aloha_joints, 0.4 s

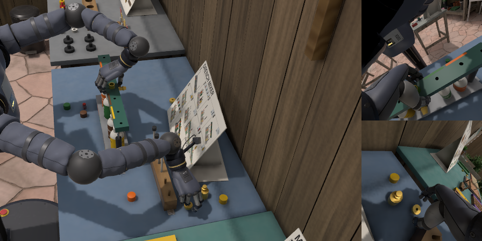R joints 83 42 -99 68 -127 82 -77, 655 -409 39, 0 0 -100, 35 -94 0, 53, tips 15 13 125, 24 81 126, 6 81 125, -10 40 66, -21 39 59. L joints 105 9 -103 68 135 -114 -117, 473 64 218, 0 18 -98, 100 -3 -1, 42, tips 15 -15 124, 20 -72 126, 4 -72 125, -12 -72 122, -27 -72 109. Torso joints 666. Base. Camera 315 -1221 1129, 26 72 -64, 96 -29 5
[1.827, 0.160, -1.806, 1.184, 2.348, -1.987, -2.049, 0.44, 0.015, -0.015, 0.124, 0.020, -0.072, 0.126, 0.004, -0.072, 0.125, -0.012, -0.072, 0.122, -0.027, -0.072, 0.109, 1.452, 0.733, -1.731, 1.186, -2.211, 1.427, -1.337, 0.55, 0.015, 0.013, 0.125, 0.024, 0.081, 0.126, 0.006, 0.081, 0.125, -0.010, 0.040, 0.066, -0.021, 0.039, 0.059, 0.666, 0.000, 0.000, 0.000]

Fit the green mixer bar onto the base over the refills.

[1.807, 0.203, -1.782, 1.251, 2.340, -1.935, -2.066, 0.28, 0.016, -0.048, 0.116, 0.020, -0.052, 0.121, 0.004, -0.063, 0.122, -0.013, -0.069, 0.121, -0.027, -0.071, 0.109, 1.452, 0.735, -1.730, 1.186, -2.211, 1.426, -1.337, 0.55, 0.015, 0.012, 0.124, 0.024, 0.081, 0.126, 0.006, 0.080, 0.125, -0.010, 0.040, 0.065, -0.021, 0.039, 0.059, 0.666, 0.000, 0.000, 0.000]
